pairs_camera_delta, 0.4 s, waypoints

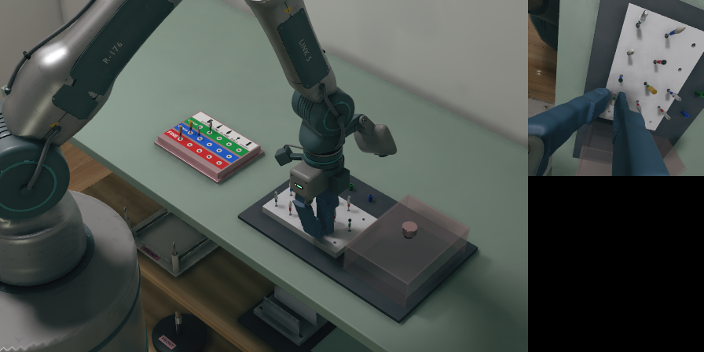R 102 86 1516, 4 79 62, 68 -47 56, 12. Camera 1081, 1 -77 -64

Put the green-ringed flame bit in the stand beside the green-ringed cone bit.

position x=+0 y=+0 z=+0 rotation rx=-0.2 ry=+0.0 rz=+0.0 grip=-12
